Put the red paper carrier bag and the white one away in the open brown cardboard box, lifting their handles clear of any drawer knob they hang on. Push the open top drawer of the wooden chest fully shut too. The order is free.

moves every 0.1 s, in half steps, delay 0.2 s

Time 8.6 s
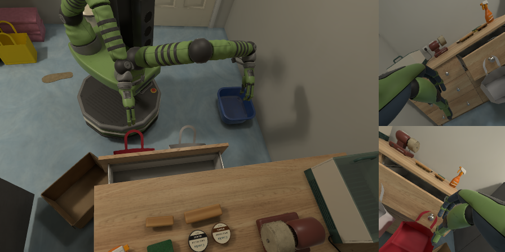C560 R473750387506594466518466408046t515510646i523571643m506572644e418651494 L621745439507594466482534592045t515489646i523429644m506428644e543670435

R498552500e500556500 L500550502e500558500
R498554500e500558498 L498552501e500558500
R498556500e502558499 L498554500e500558500
R498556501e502558499 L498554500e500558498
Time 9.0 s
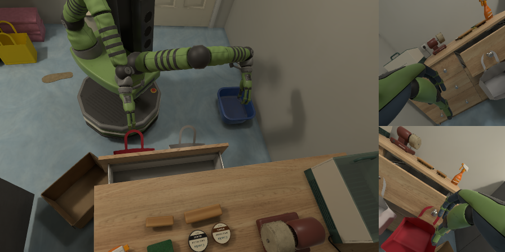C560 R473759387506594466518466408046t515510646i523571643m506572644e418660494 L621754439507594466482534592045t515489646i523429644m506428644e543679435

R498554501e502556500 L498552500e500558498
R500554502e502556500 L498554501e500558498
R500552500e500556500 L498552501e500556500
R500554500e500558498 L498554500e500558500
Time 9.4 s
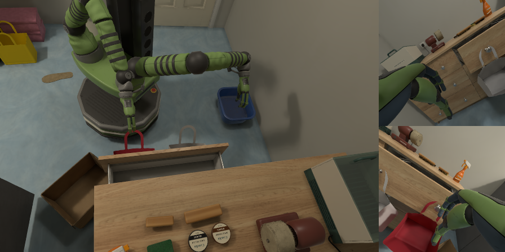C560 R472768387506594466518466408046t515510646i523571643m506572644e418669494 L621763439507594466482534592045t515489646i523429644m506428644e543688435

R498556500e500558498 L500554500e502560500
R498556501e502558500 L500554500e502560500
R498556501e502558500 L500556502e502560500
R498556501e502558500 L498554501e500558500
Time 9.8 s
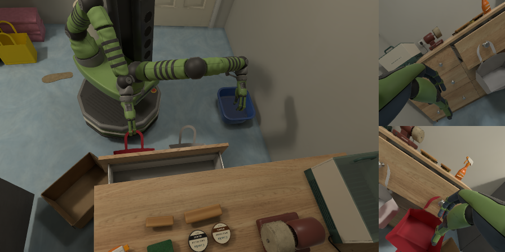C560 R473777387506594466518466408046t515510646i523571643m506572644e418678494 L621772439507594466482534592045t515489646i523429644m506428644e543697435

R498556500e502558499 L498556501e500558498
R498554500e500556498 L498552500e500556498
R500552500e500556500 L498550500e500556498
R500546502e498554501 L498544500e498554500
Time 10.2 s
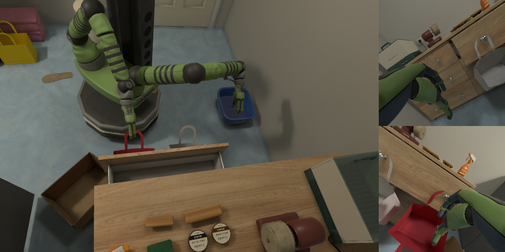C560 R472786387506594466518466408046t515510646i523571643m506572644e418687494 L621781439507594466482534592045t515489646i523429644m506428644e543706435

R500536502e497548503 L498536500e498548501
R498524501e499534504 L500524500e498534501
hold
R498506500
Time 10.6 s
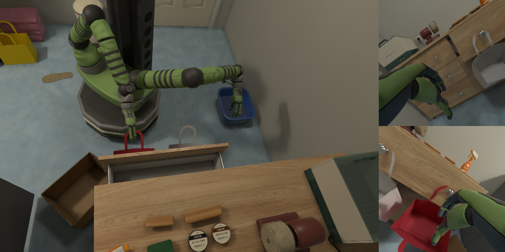C560 R473793388506594466518466408046t515510646i523571643m506572644e417695494 L621789439507594466482534592045t515489646i523429644m506428644e542714435

L498500501
hold
hold
hold
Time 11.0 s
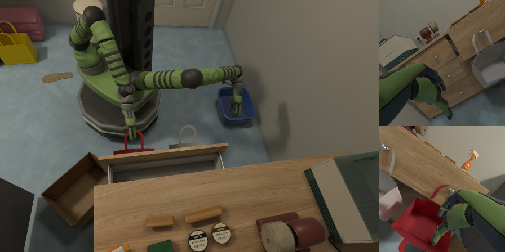C560 R472794387506594466518466408046t515510646i523571643m506572644e417697495 L621790439507594466482534592045t515489646i523429644m506428644e542717435

R501526496498500500500
R502554492494500499500
R501590488492500498500
R502610486490500498500
R503626488
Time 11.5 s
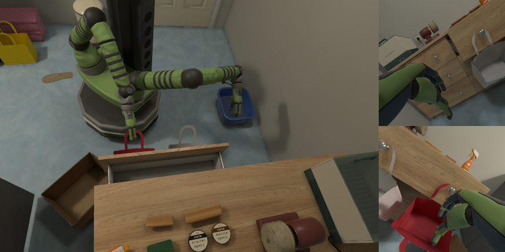C560 R473797387506594466518465408046t515510646i523571644m506572644e419699493 L621790439507594466482534592045t515489646i523429644m506428644e542716435

R504630491
R505626487499498498500
R503616478
R505598470
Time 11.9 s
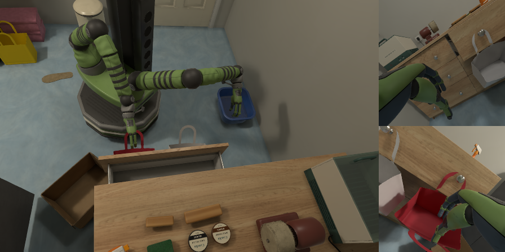C560 R473816385507592462518461409046t515510646i523571644m506572644e422708483 L621790439507594466482534592045t515489646i523429644m506428644e542716435

R506582467
R505562466
R505548470
R503530480
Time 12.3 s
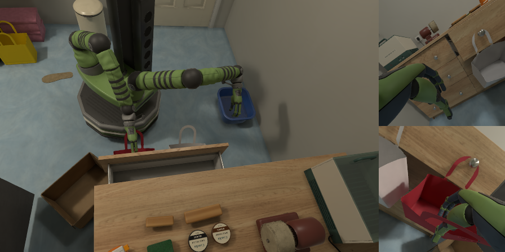C560 R474833380507592462518461410046t515510646i523571644m506572644e425719473 L621790439507594466482534592045t515489646i523429644m506428644e542716435

hold
hold
hold
hold
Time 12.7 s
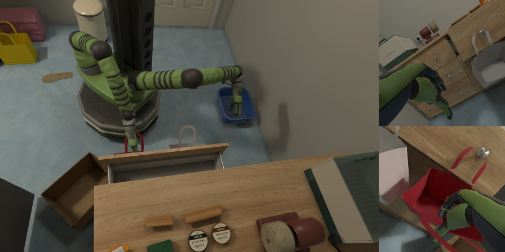C560 R475839377508592462518461410046t515510646i523571644m506572644e426725468 L621790439507594466482534592045t515489646i523429644m506428644e542716435

hold
hold
hold
R502498500
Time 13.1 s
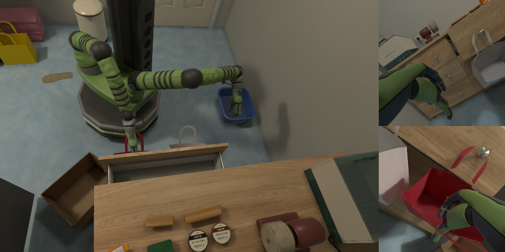C560 R475839376508592462518461410046t515510646i523571644m506572644e426725468 L621790439507594466482534592045t515489646i523429644m506428644e542716435

hold
hold
hold
hold
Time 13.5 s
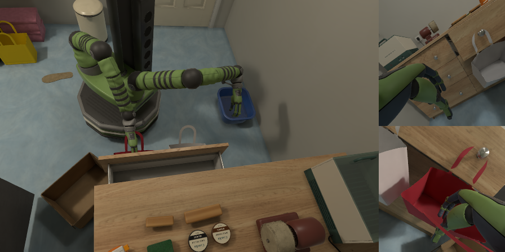C560 R475839376508592462518461410046t515510646i523571644m506572644e426725468 L621790439507594466482534592045t515489646i523429644m506428644e542716435

Rt500505500i500496500m500495500
hold
Rt500505500i500496500m500495500
Rt500505500i500496500m500495500
Rt499505500i500496500m500495500
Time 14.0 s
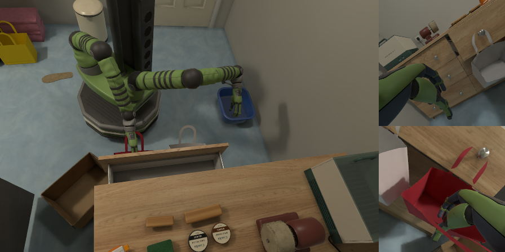C560 R475839376508592462518461410038t515515646i523568644m506568644e426725468 L621790439507594466482534592045t515489646i523429644m506428644e542716435

Rt499505500i500496500m500495500
Rt500505500i500496500m500495500
Rt500505500i500496500m500495500
Rt500505500i500496500m500495500
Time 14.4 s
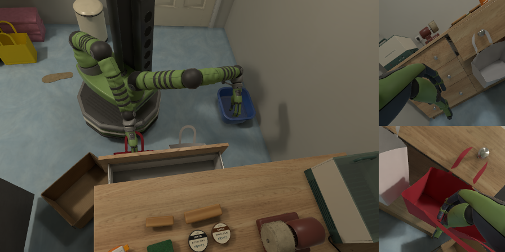C560 R475839376508592462518461410027t515521647i523563644m506562644e426725468 L621790439507594466482534592045t515489646i523429644m506428644e542716435

Rt500505500i500496500m500495500
Rt500504500i500496500m500495500
Rt500504499i500496500m500495500
Rt500504499i500496500m500495500
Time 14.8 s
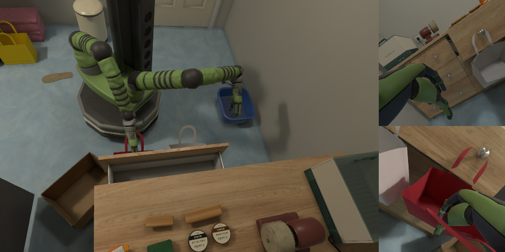C560 R475839376508592462518461410015t515527647i523558644m506555644e426725468 L621790439507594466482534592045t515489646i523429644m506428644e542716435

Rt500504499i500496500m500495500
Rt500505499i500496500m500495500
Rt500505499i500496500m500495500
Rt500501500i500495500m500494499
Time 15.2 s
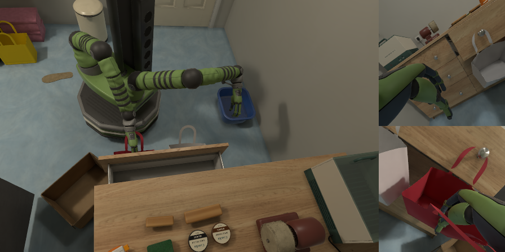C560 R475839376508592462518461410003t515533646i523553644m506549644e426725468 L621790439507594466482534592045t515489646i523429644m506428644e542716435

Ri500493499m500498498
Ri500492499m500498498
Rt500501500i499492499
Ri499492499
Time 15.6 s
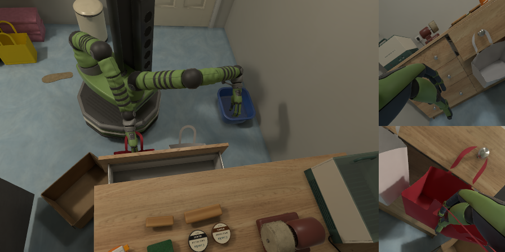C560 R475839376508592462518461410002t515532646i524550645m506547645e426725468 L621790439507594466482534592045t515489646i523429644m506428644e542716435

Rt501504500i498495497m500497498
hold
hold
hold
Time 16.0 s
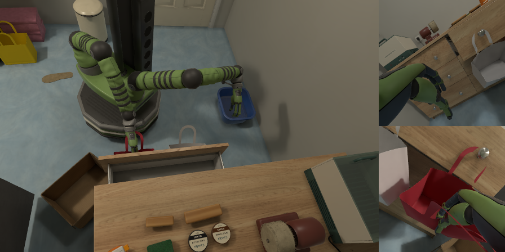C560 R475839376508592462518461410002t514531646i524546645m506548645e426725468 L621790439507594466482534592045t515489646i523429644m506428644e542716435

R496474509
R495448519
R493414529
R491394535
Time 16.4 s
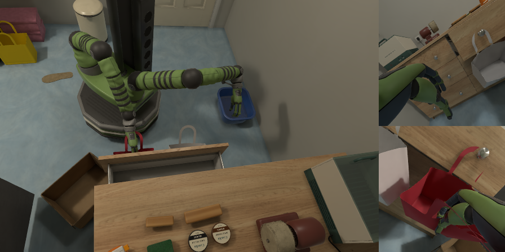C560 R475839377508592462518461410001t514531646i524547644m507547644e426725469 L621790439507594466482534592045t515489646i523429644m506428644e542716435

R488380540
R485376544500498500500
R480374545500496500500
R478374546500494500500
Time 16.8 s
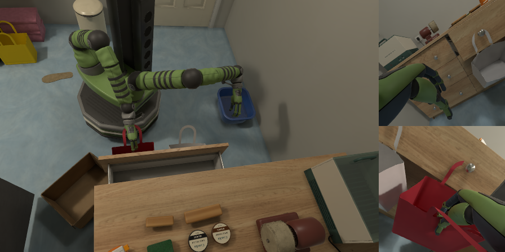C560 R474824382508592462518461410001t514531646i524547644m506547644e423713477 L621790439507594466482534592045t515489646i523429644m506428644e542716435

R474374545500492500500
R473376549500492500500
R467380549500490500500
R460384554502486500500
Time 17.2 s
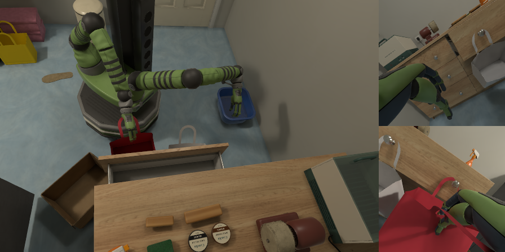C560 R471804389509592462520460410001t514531646i524546644m506547644e416699489 L621790439507594466482534592045t515489646i523429644m506428644e542716435

R448390557502480500500
R437396562500476500500
R426406564500470500500
R419416560500466500500
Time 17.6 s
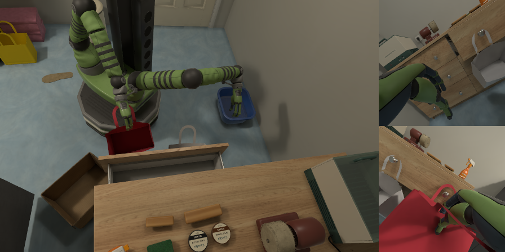C560 R465785397512592463527461412000t514532646i523546644m506547644e404688502 L621790439507594466482534592045t515489646i523429644m506428644e542717435

R421430552500466500500
R431442542500470500500
R453462529500480502500
R473478516
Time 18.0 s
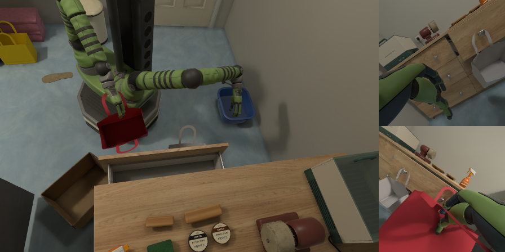C560 R454771407518592465541460418000t514532646i523546644m506547644e382681511 L621790439507594466482534592045t515489646i523429644m506428644e542717435

R490492508502496500500
hold
hold
R498500500
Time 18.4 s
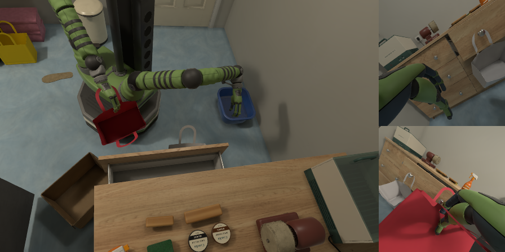C560 R449766410521592466549460422000t514531646i523546644m506547644e372680514 L621790439507594466482534592045t515489646i523429644m506428644e542717435

hold
hold
hold
hold
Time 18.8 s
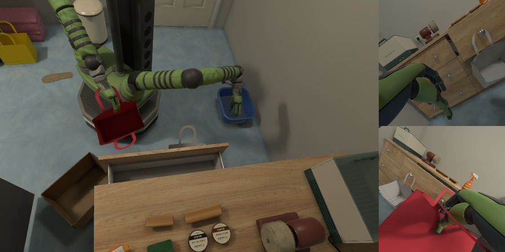C560 R449766410521592467549461422000t514531646i523546644m506547644e371680514 L621790439507594466482534592045t515489646i523429644m506428644e542717435

hold
hold
hold
hold
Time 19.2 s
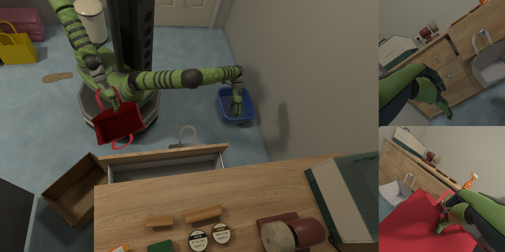C560 R449766410521592467549461422000t514531646i523546644m506547644e371680514 L621790439507594466482534592045t515489646i523429644m506428644e542717435

hold
hold
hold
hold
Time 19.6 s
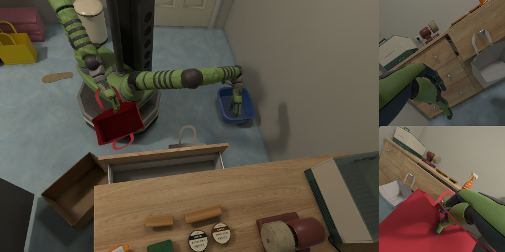C560 R449766410521592467549461422000t514531646i523546644m506547644e371680514 L621790439507594466482534592045t515489646i523429644m506428644e542717435

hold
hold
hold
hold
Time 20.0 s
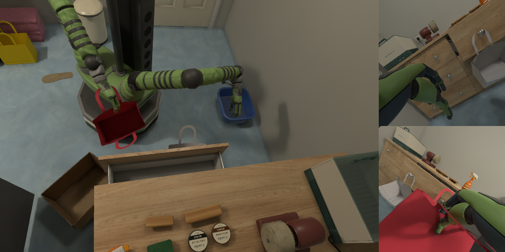C560 R449766410521592467549461422000t514531646i523546644m506547644e371680514 L621790439507594466482534592045t515489646i523429644m506428644e542717435

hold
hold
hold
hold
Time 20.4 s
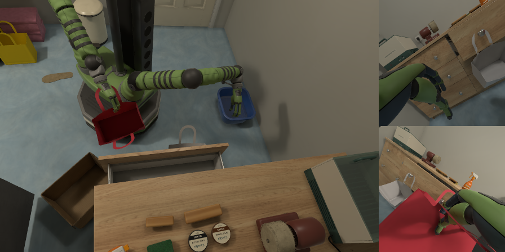C560 R449766410521592467549461422000t514531646i523546644m506547644e371680514 L621790439507594466482534592045t515489646i523429644m506428644e542717435

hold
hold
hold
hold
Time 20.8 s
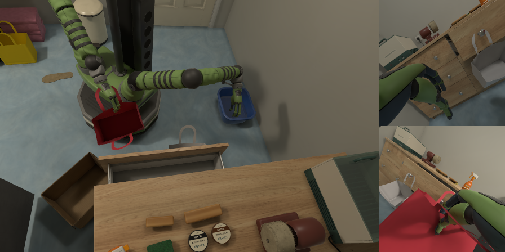C560 R449766410521592467549461422000t514531646i523546644m506547644e371680514 L621790439507594466482534592045t515489646i523429644m506428644e542717435

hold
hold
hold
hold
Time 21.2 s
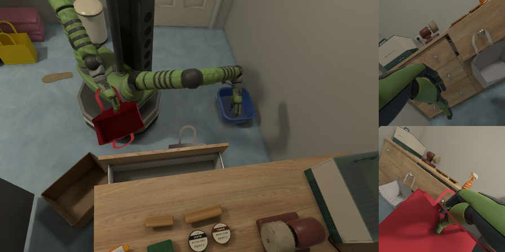C560 R449766410521592467549461422000t514531646i523546644m506547644e371680514 L621790439507594466482534592045t515489646i523429644m506428644e542717435

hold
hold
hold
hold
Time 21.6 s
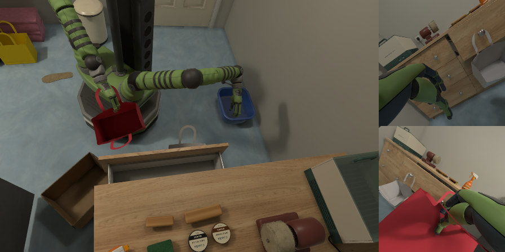C560 R449766410521592467549461422000t515531646i523546644m506547644e371680514 L621790439507594466482534592045t515489646i523429644m506428644e542717435

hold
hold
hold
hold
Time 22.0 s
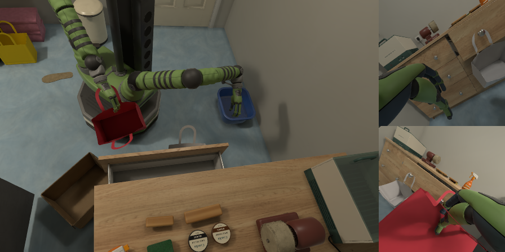C560 R449766410521592467549461422000t515531646i523545644m506547644e371680514 L621790439507594466482534592045t515489646i523429644m506428644e542717435

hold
R481518495500508500500
R459538490500520502500
R436564484501532502500
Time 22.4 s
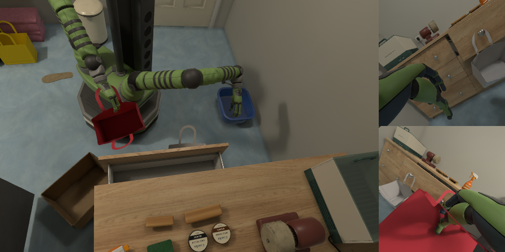C560 R449766410521592467549461422000t514531646i523546644m506547644e371680514 L621790439507594466482534592045t515489646i523429644m506428644e542717435

R423578476501540504500e525506475
R413592468501544504500e529510458
R411600461501546504500
R414602449501544504500
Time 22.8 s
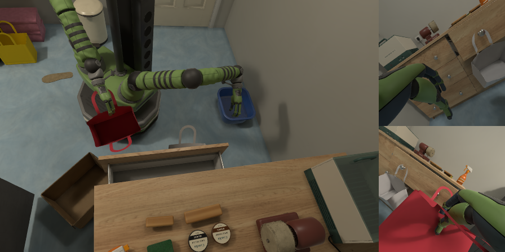C560 R441774408515592465538462416000t514531646i523546644m506547644e374680512 L621790439507594466482534592045t515489646i523429644m506428644e542717435

R419600438501544504500
R425594423501542504500
R432586412501542504500
R437578399500540506500
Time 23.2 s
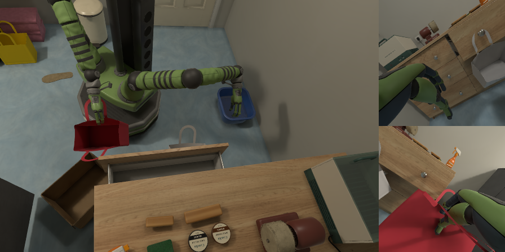C560 R426790400504593463517463409000t514531646i523546644m506547644e379683502 L621790439507594466482534592045t515489646i523429644m506428644e542716435

R444568389500540506500
R446556379499538504500
R450546374499538504500
R451540370499538504500
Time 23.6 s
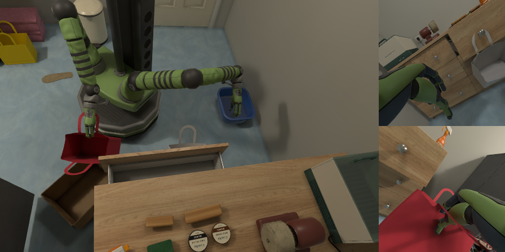C560 R415804385493593465497464407000t514531646i523546644m506547644e389691487 L621790439507594466482534592045t515489646i523429644m506428644e542716435

R453534368499538504500
R453530368499540504500
R452526372499538504500
R459524386501536502500
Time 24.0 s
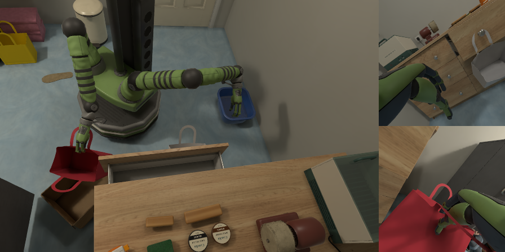C560 R407811364484593467478464409000t514532646i523546644m506547644e399703473 L621790439507594466482534592045t515489646i523429644m506428644e542716435

R464520406501530502500
R476514440
hold
hold
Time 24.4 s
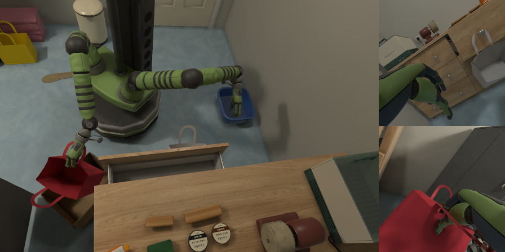C560 R400815346476593472461465415000t514532646i523545644m506547644e401718460 L621790439507594466482534592045t515489646i523429644m506428644e542716435

R499498498
hold
R500498500498500500500
hold
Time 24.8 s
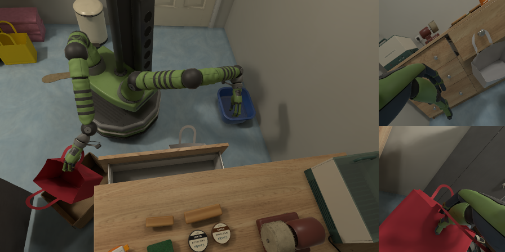C560 R398816342475593473457465417000t514532646i523545644m506547644e400721457 L621790439507594466482534592045t515489646i523429644m506428644e542716435

hold
hold
hold
hold
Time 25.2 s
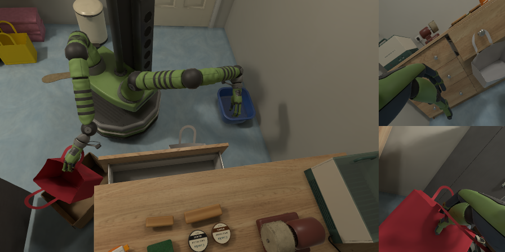C560 R398816342475593473457464417000t514531646i523545644m506547644e400721457 L621790439507594466482534592045t515489646i523429644m506428644e542716435

hold
hold
hold
hold
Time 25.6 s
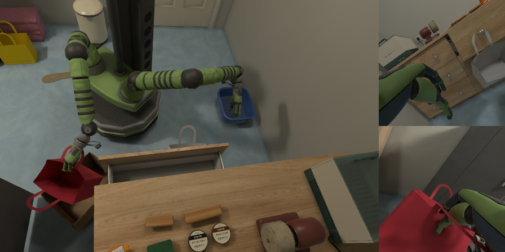C560 R398816342475593473457464417000t514532646i523545644m506547644e400721457 L621790439507594466482534592045t515489646i523429644m506428644e542716435

hold
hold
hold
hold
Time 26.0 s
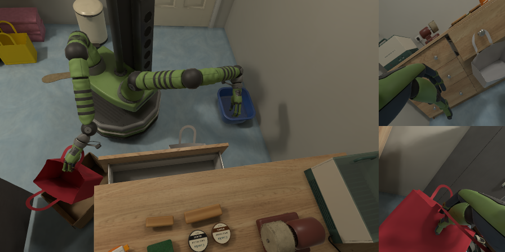C560 R398816342475593473457464417000t514532646i523545644m506547644e400721457 L621790439507594466482534592045t515489646i523429644m506428644e542716435

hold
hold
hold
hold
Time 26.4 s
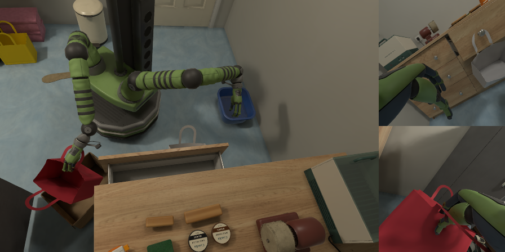C560 R398816342475593473457464417000t514531646i523545644m506547644e400721457 L621790439507594466482534592045t515489646i523429644m506428644e542716435

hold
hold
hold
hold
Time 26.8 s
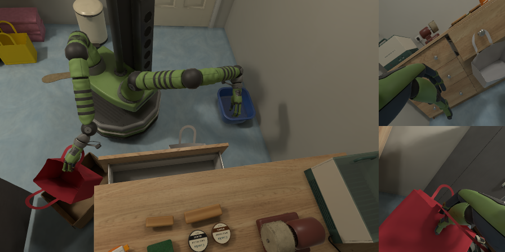C560 R398816342475593473457464417000t514532646i523545644m506547644e400721457 L621790439507594466482534592045t515489646i523429644m506428644e542716435

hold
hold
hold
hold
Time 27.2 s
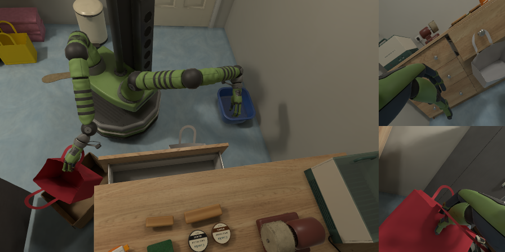C560 R398816342475593473457464417000t514531646i523545644m506547644e400721457 L621790439507594466482534592045t515489646i523429644m506428644e542716435

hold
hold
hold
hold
